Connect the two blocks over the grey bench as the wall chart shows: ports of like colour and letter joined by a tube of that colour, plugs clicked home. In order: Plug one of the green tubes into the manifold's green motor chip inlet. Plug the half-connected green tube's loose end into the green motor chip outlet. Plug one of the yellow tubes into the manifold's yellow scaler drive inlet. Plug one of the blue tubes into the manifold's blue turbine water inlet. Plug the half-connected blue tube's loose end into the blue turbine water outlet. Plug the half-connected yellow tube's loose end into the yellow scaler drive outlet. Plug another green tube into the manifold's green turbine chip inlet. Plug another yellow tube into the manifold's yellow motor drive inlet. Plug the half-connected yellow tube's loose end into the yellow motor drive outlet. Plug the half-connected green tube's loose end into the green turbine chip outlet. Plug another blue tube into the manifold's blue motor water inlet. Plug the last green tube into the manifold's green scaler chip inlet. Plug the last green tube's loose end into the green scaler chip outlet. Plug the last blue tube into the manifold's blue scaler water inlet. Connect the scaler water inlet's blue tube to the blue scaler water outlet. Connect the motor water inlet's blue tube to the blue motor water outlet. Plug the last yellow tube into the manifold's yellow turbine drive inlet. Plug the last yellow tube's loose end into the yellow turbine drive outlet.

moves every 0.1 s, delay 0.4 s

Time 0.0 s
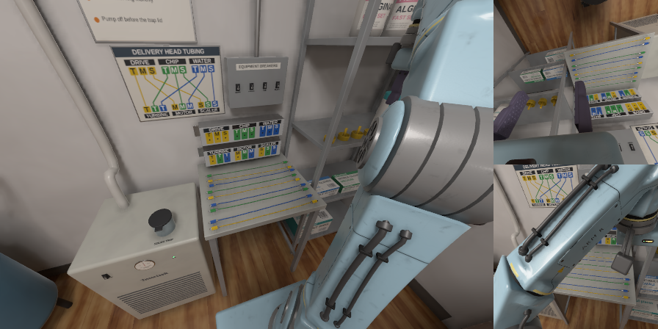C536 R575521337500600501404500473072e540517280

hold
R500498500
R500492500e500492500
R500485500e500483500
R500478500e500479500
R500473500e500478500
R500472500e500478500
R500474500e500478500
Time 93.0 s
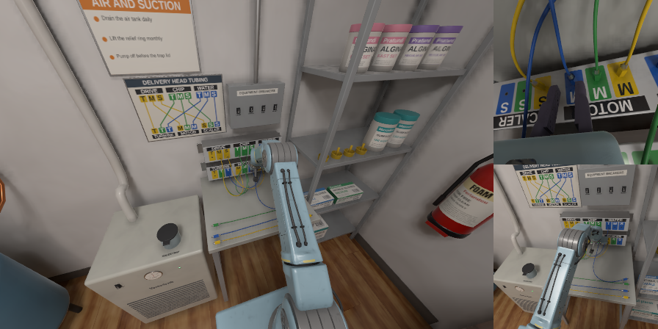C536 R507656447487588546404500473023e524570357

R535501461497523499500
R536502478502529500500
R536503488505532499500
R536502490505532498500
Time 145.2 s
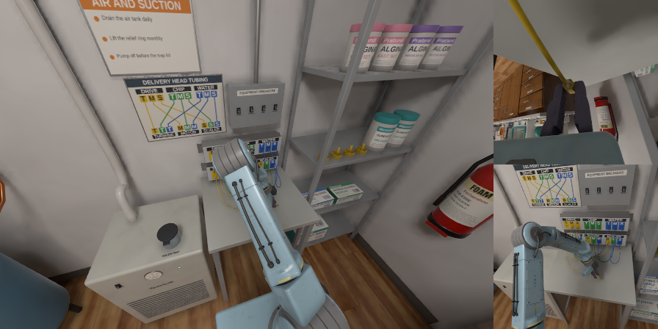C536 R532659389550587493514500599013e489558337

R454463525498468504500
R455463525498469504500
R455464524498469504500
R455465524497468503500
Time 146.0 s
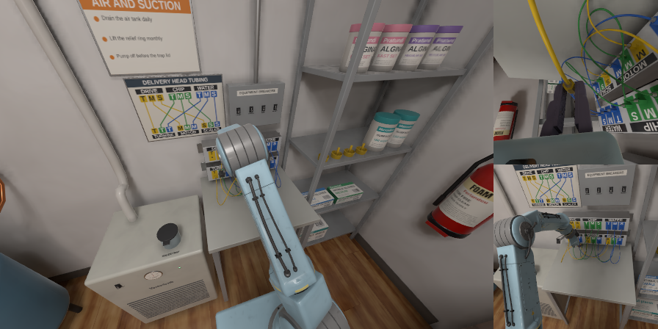C536 R490624412525592529424501564013e496543327

R459514517509469500500
R461518516510470501500
R464519516509473501500
R468517519507478501500
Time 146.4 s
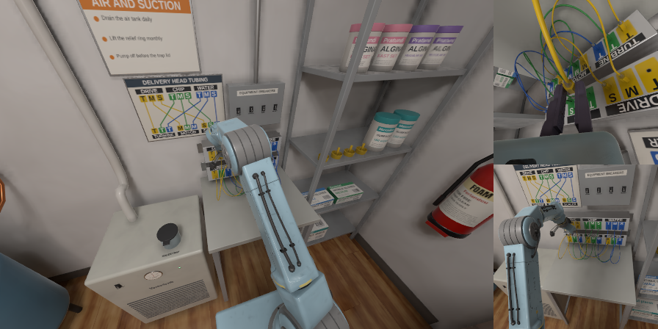C536 R473617420511593536404500528013e497546330

R478513522504487502500
R488509524502495501500
R495505515
R499503505
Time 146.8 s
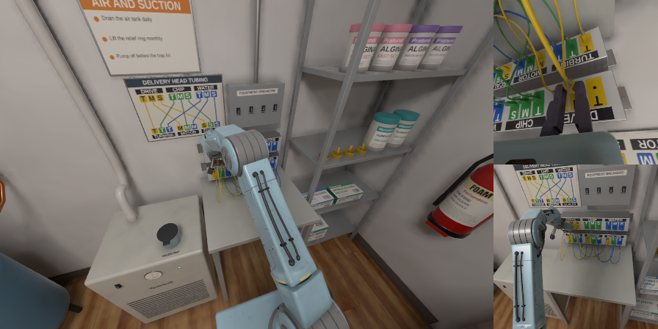C536 R456624428493587549401500484013e496551336

R501500500
hold
R500501501
R498501506
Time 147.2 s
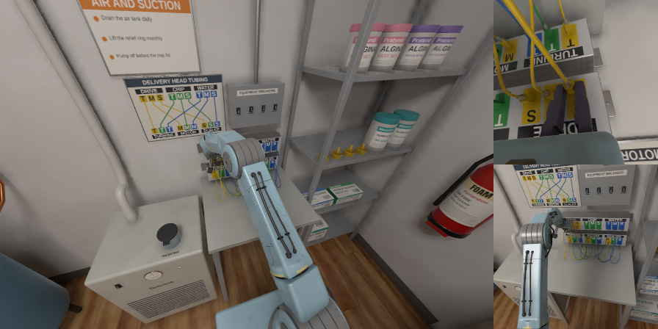C536 R450627436486585551404500472013e495560342

R496501512
R495501513
R496500511
R496500512
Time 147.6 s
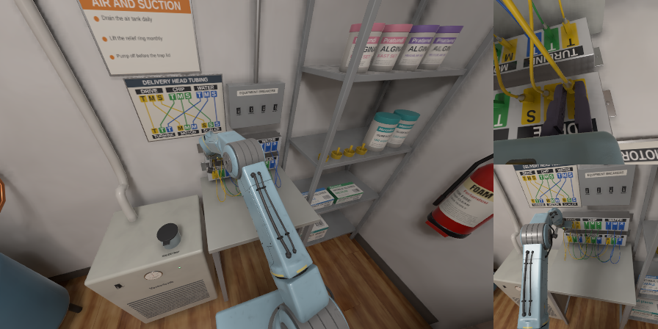C536 R450627436486585551404500473013e495560343

R496500515
R497500513501499501500
hold
hold
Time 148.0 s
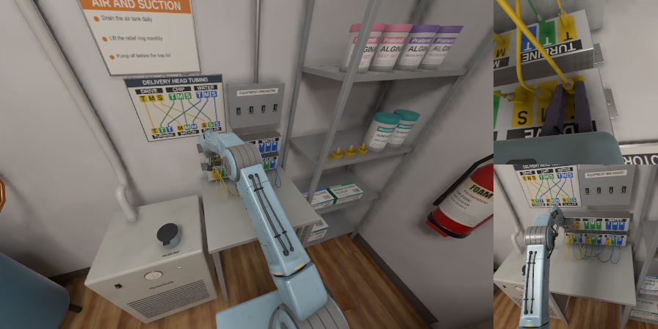C536 R448628441486585550404500473013e494566346

R499501504
R500501501502500500510
R500501501502500500509
hold
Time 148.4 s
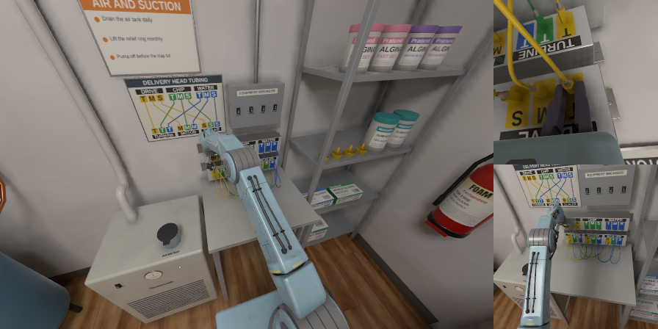C536 R447628444486586549404500473013e493570349

hold
R501498499
R502488492
R505478483499500500500
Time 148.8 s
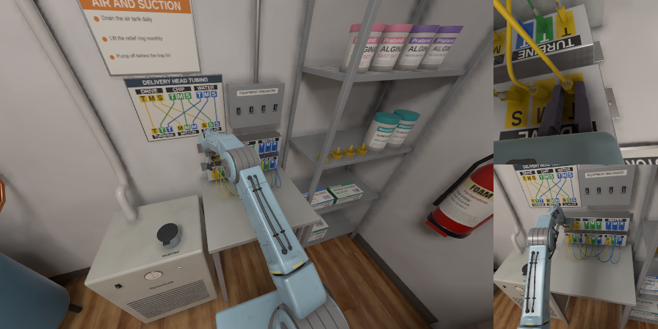C536 R448628444486585550404500473021e493569348

R513477471496499499500
R523483463493500497500
R531487458490500497500
R535488454489500497540
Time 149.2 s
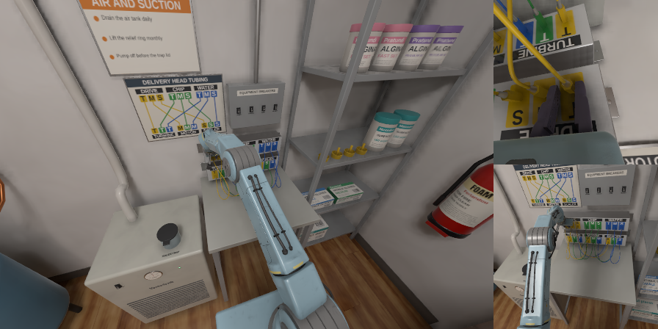C536 R448626442486585551404500473023e494566346

R539490456489500497540
R542491458489500497540
R546494463490500497538
R549495466491500497500
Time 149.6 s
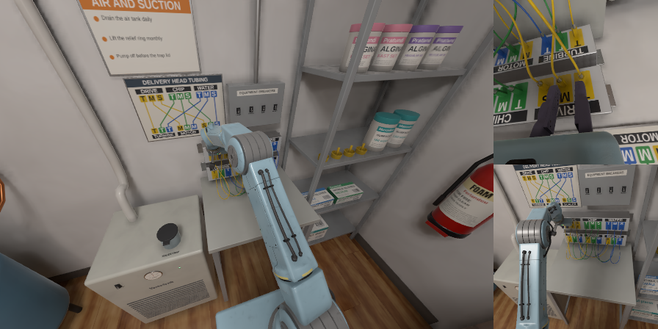C536 R457618427488589543404500472023e501550337

R549496468492499497500
R546496471492499497500
R538497477493500498500
R528498483495500499500
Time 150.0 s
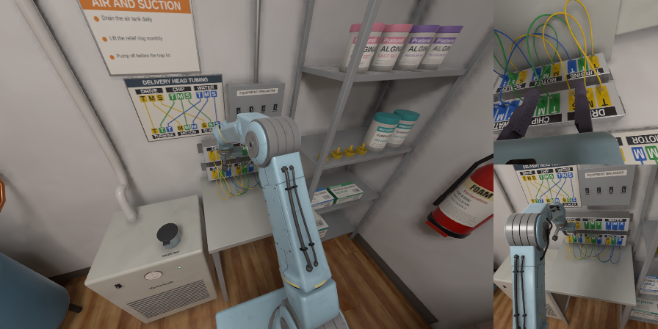C536 R477614408492596528404500473068e515535324

R514499491497500499500
hold
R500501500
hold
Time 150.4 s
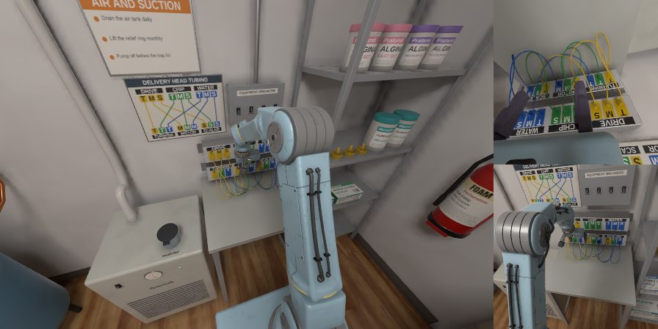C536 R494612397494598519404500472072e522530318

hold
hold
hold
hold
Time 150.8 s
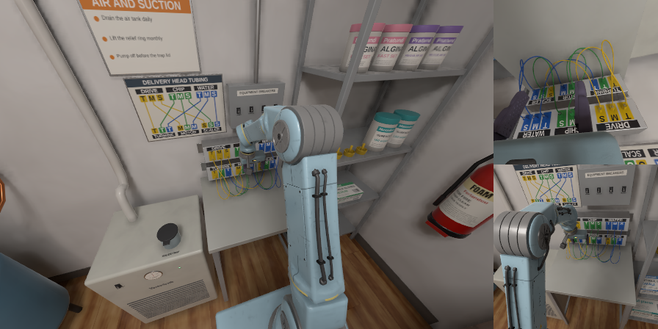C536 R497612395495598517404500472072e523529316

hold
hold
hold
hold
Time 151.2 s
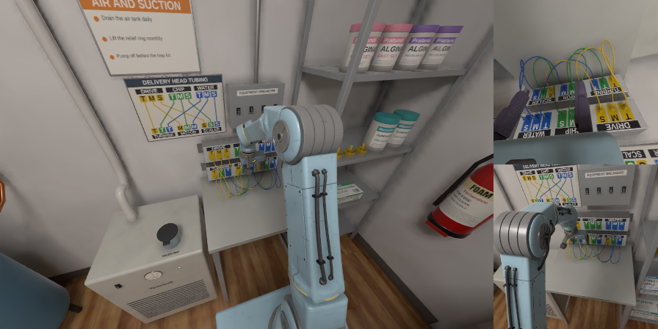C536 R497612395495599517404500472072e523529316

hold
hold
hold
hold
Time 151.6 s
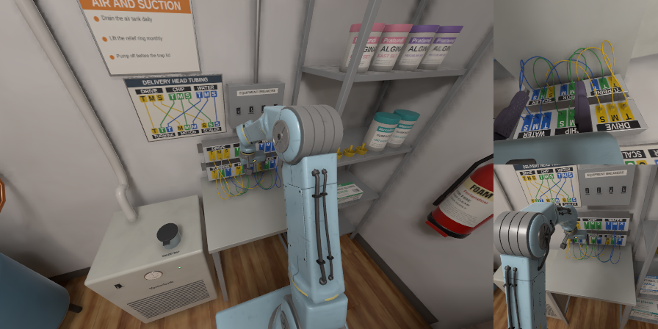C536 R497612395495599517404500472072e523529316

done
